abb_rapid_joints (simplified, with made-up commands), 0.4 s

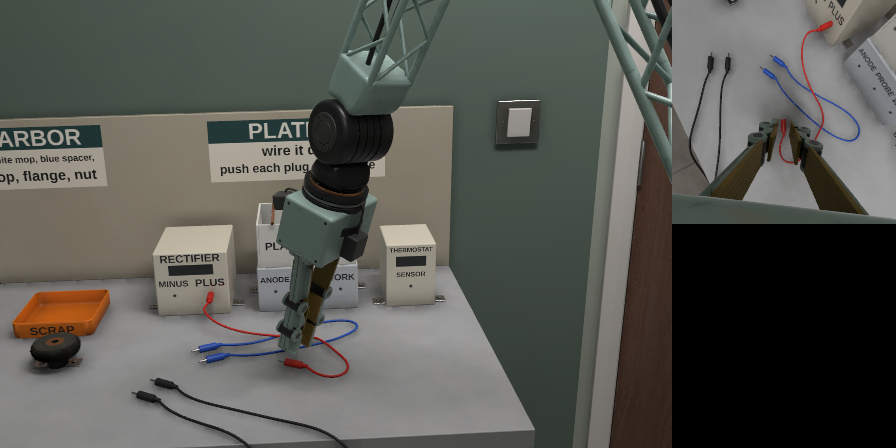R joints -15 24 129 12 11 -20, 665 183 60, 28 11 -95, 39 -92 0, 24. Torso joints 22. Base. Camera -244 693 584, 80 -51 -32, -55 -84 -2
MoveAbsJ [-14.9,23.5,128.7,12.3,10.6,-19.6], v10, fine, tool0;
g_MoveTo 23.8;
Set_torso [21.9];
Set_base [0.0,0.0,0.0];

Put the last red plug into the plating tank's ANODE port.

MoveAbsJ [-13.1,25.4,129.5,34.5,9.8,-51.9], v300, fine, tool0;
